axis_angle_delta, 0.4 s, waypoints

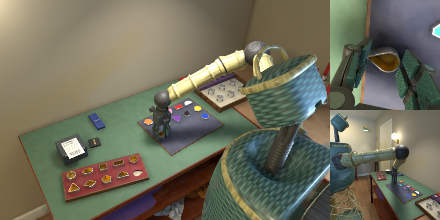R 706 -198 39, -1 0 -100, -19 -98 0, 49. Camera -117 576 1156, 55 -53 -65, -67 -75 4

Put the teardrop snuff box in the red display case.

position: 0.0 0.0 0.0; rotation: 0.62 -0.78 -0.05 0.1; gripper: 3.4
